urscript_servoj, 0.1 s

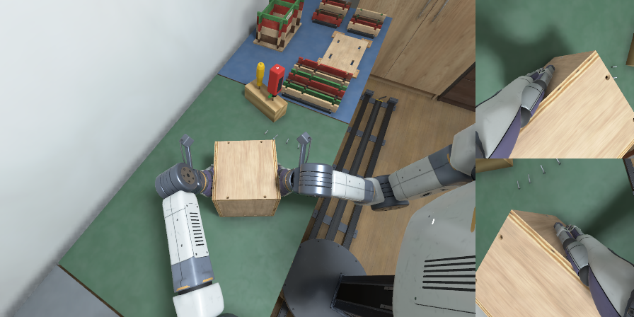R joints 5 1 -33 125 -18 -103 173, 479 -81 140, 86 26 -43, -26 -50 -83, 31, tips 56 104 74, 27 146 93, 4 155 101, -18 146 96, -40 124 84. L joints 61 15 -66 67 89 -81 68, 536 -48 141, -69 -58 -43, -55 5 83, 29, tips 54 -105 75, 26 -144 97, 4 -154 102, -18 -145 98, -40 -123 85. Torso joints 798. Base. Camera 376 175 773, 26 -40 -88, -87 -49 -3
servoj([0.0938, 0.0235, -0.5795, 2.1809, -0.3173, -1.8035, 3.0227]) # right
rq_move(173) # right
set_thumb([0.056, 0.104, 0.074]) # right
set_index([0.027, 0.146, 0.093]) # right
set_middle([0.004, 0.155, 0.101]) # right
set_ring([-0.018, 0.146, 0.096]) # right
set_little([-0.040, 0.124, 0.084]) # right
servoj([1.0633, 0.2644, -1.1446, 1.1641, 1.5511, -1.4076, 1.1837]) # left
rq_move(177) # left
set_thumb([0.054, -0.105, 0.075]) # left
set_index([0.026, -0.144, 0.097]) # left
set_middle([0.004, -0.154, 0.102]) # left
set_ring([-0.018, -0.145, 0.098]) # left
set_little([-0.040, -0.123, 0.085]) # left
set_torso([0.798])
set_base([0.000, 0.000, 0.0000])

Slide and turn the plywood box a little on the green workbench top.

servoj([0.0580, -0.0332, -0.5696, 2.1716, -0.4053, -1.8037, 3.0171]) # right
rq_move(174) # right
set_thumb([0.059, 0.102, 0.075]) # right
set_index([0.027, 0.144, 0.096]) # right
set_middle([0.004, 0.152, 0.104]) # right
set_ring([-0.018, 0.143, 0.100]) # right
set_little([-0.040, 0.123, 0.086]) # right
servoj([1.0616, 0.2345, -1.1718, 1.1892, 1.5429, -1.4198, 1.1559]) # left
rq_move(178) # left
set_thumb([0.058, -0.103, 0.076]) # left
set_index([0.027, -0.143, 0.098]) # left
set_middle([0.005, -0.152, 0.104]) # left
set_ring([-0.018, -0.145, 0.096]) # left
set_little([-0.040, -0.122, 0.086]) # left
set_torso([0.799])
set_base([0.000, 0.000, -0.0001])
